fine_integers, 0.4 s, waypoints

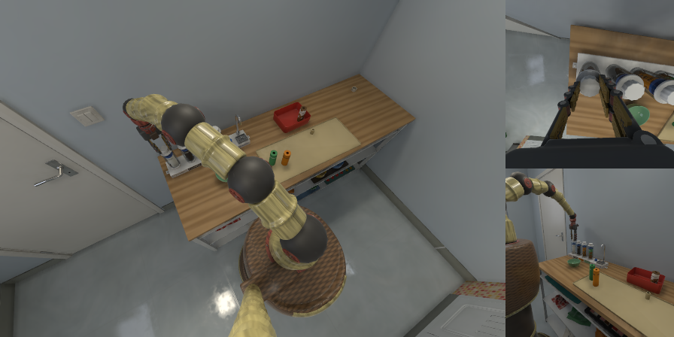R 764 306 225, 0 0 -100, 18 -98 0, 40. Base. Camera 39 165 1054, 41 -23 -88, -48 -88 1
76410,30619,22464,31287,2809,43,3966,0,0,0

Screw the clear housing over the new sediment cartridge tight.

76435,30699,22442,29765,-9968,28,2781,-1,6,2
